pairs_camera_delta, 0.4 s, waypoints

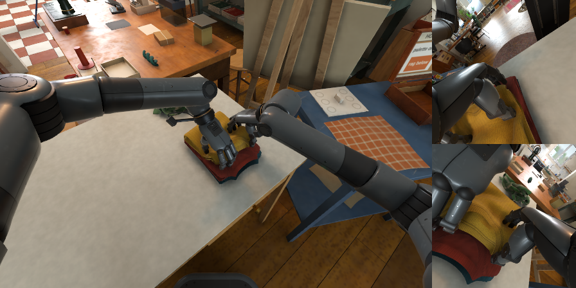R 96 -27 719, 1 63 78, -69 -56 46, 79, tips 17 2 124, 28 98 123, 6 98 123, -17 92 121. L -3 45 665, 0 62 79, -73 -54 42, 64, tips 16 -6 124, 27 -85 125, 6 -89 124, -16 -85 121. Base. Head 0 52. Camera 1354, 0 -62 -79

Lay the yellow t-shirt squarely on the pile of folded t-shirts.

R: position x=+5 y=+5 z=-1 rotation rx=-0.2 ry=+0.1 rz=-0.1 grip=-8 thumb thumb_x=+0 thumb_y=-1 thumb_z=+0 index index_x=-1 index_y=-8 index_z=+1 middle middle_x=+0 middle_y=-8 middle_z=+2 ring ring_x=+0 ring_y=+0 ring_z=+0 | L: position x=+5 y=+5 z=-2 rotation rx=-0.2 ry=+0.2 rz=-0.1 grip=-16 thumb thumb_x=+0 thumb_y=-3 thumb_z=+0 index index_x=+1 index_y=+1 index_z=+0 middle middle_x=+0 middle_y=+3 middle_z=+0 ring ring_x=+0 ring_y=+6 ring_z=+0 | head pan=+0.1 tilt=+0.0
